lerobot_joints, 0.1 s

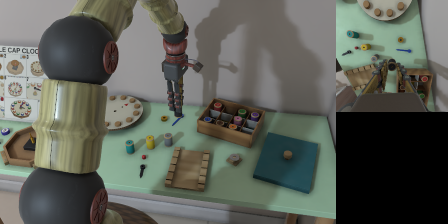R joints -4 36 28 70 0 46 -80, 706 44 131, -1 0 -100, 99 -12 -1, 28. Torso joints 277. Base. Camera -217 -280 843, 74 29 -61, 33 -94 -5
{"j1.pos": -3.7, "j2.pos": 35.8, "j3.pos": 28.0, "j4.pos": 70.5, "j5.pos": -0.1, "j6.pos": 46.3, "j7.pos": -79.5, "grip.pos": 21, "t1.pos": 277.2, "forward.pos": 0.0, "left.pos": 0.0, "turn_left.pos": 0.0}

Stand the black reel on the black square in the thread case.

{"j1.pos": -0.4, "j2.pos": 40.3, "j3.pos": 25.6, "j4.pos": 65.4, "j5.pos": -0.3, "j6.pos": 48.6, "j7.pos": -83.5, "grip.pos": 0, "t1.pos": 277.2, "forward.pos": 0.0, "left.pos": 0.0, "turn_left.pos": 0.0}
